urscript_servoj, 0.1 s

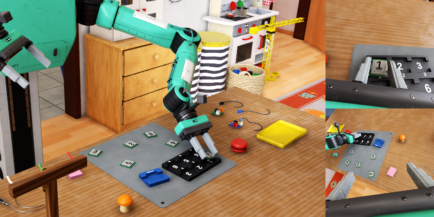R joints 59 54 -36 136 72 -79 -140, 503 -160 1042, 56 52 -65, 57 -81 -15, 110. L joints 65 49 -85 95 17 -47 -106, 756 278 771, 83 -3 -56, -3 -100 0, 36. Torso joints 532. Camera 1625 -634 1495, -70 58 -42, 62 78 5
servoj([1.0319, 0.9419, -0.6273, 2.3806, 1.2631, -1.3711, -2.4455]) # right
rq_move(0) # right
servoj([1.1321, 0.8500, -1.4855, 1.6607, 0.2950, -0.8153, -1.8414]) # left
rq_move(172) # left
set_torso([0.532])

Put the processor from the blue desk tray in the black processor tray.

servoj([1.0307, 0.9428, -0.6269, 2.3805, 1.2633, -1.3700, -2.4464]) # right
servoj([1.1458, 0.8314, -1.4950, 1.6555, 0.3068, -0.8717, -1.8534]) # left
rq_move(184) # left
